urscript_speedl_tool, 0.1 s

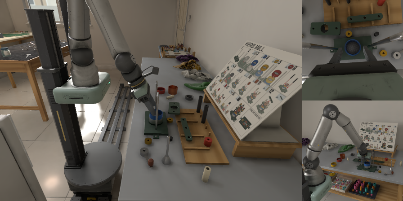R 21 358 607, 50 87 0, 0 0 -100, 66. Base. Camera 1240, 1 47 88, 100 -3 0

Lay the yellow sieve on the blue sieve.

speedl(in_tool([-0.156, -0.039, -0.091, 0.21, 0.00, -0.36]), a=5)
rq_move(103)
set_base([0.000, 0.000, 0.00])
